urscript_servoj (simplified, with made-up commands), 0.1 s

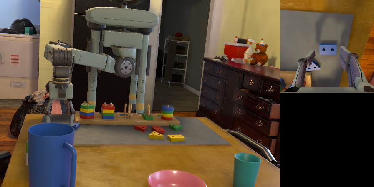R joints 71 100 -89 82 -79 92 5, 731 -288 57, -1 1 -100, 10 -100 -1, 72. Torso joints 559. Base. Camera 2036 -239 451, -96 19 -20, 17 98 8
servoj([1.2434, 1.7508, -1.5578, 1.4297, -1.3847, 1.6142, 0.0936])
rq_move(101)
set_torso([0.559])
set_base([0.000, 0.000, 0.0000])

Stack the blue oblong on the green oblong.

servoj([1.2413, 1.7471, -1.5631, 1.4263, -1.3947, 1.6036, 0.0911])
